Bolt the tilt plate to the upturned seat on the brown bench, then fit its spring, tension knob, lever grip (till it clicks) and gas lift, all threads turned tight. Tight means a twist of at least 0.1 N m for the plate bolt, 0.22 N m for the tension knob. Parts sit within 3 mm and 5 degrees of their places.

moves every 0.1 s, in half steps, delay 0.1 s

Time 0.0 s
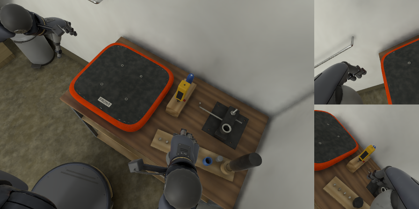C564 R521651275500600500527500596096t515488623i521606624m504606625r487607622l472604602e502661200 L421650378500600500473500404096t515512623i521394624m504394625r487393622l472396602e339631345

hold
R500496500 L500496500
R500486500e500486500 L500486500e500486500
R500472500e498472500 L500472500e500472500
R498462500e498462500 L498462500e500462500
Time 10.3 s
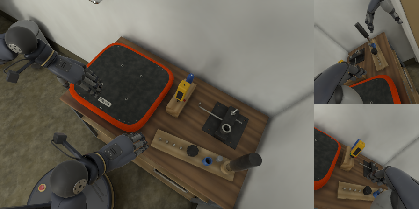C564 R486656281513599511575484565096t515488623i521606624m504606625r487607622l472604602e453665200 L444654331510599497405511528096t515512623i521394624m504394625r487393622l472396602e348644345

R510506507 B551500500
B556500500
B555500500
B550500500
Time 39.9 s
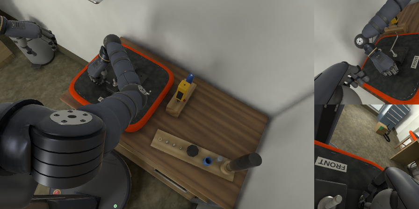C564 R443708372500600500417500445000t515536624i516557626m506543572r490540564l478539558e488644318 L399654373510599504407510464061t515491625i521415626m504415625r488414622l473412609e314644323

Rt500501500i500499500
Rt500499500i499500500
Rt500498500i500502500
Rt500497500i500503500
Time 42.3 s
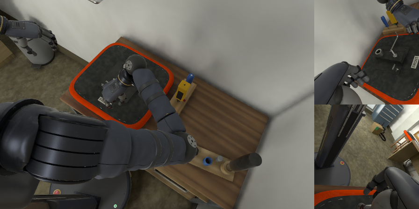C564 R473687328499600500410499456009t515530624i515565625m506543574r490540566l478539560e529641273 L399654373510599504407510464061t515491625i521415626m504415625r488414622l473412609e314644323

R587520441500506500500
R587526445498506500500
R587534449498506498500
R588540455500506498500
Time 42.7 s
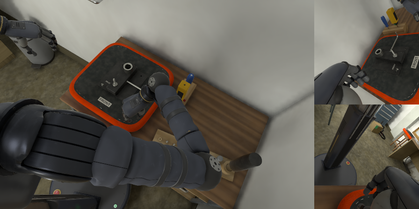C564 R490691316499600500408499460009t515530624i515565625m506543574r490540566l478539560e537631260 L399654373510599504407510464061t515491625i521415626m504415625r488414622l473412609e314644323

R588546459500506500500
R588550463500506500500
R586552467500506500500
R586554467500506500500
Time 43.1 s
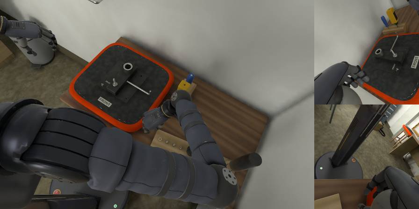C564 R511703307499600500406499465009t515530624i515565625m506543574r490540566l478539560e541621250 L399654373510599504407510464061t515491625i521415626m504415625r488414622l473412609e314644323

R576548470500506498500
R559538477500504498500
R535524486
R514510495
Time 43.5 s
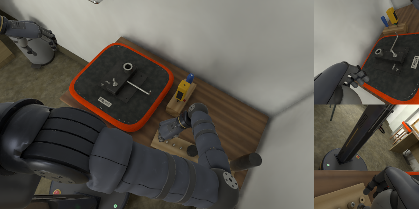C564 R524711302499600500405499468009t515530624i515565625m506543574r490540566l478539560e541621249 L399654373510599504407510464061t515491625i521415626m504415625r488414622l473412609e314644323

R502500500
hold
hold
R498524502500502500500
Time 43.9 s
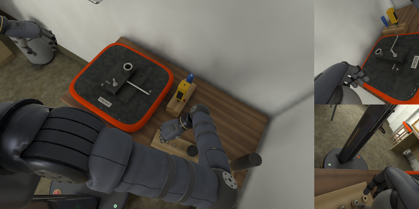C564 R525712301500600500405500468009t515530624i515565625m506543574r490540566l478539560e541621249 L399654373510599504407510464061t515491625i521415626m504415625r488414622l473412609e314644323

R496546504
R496544504
R498532502
R498516500
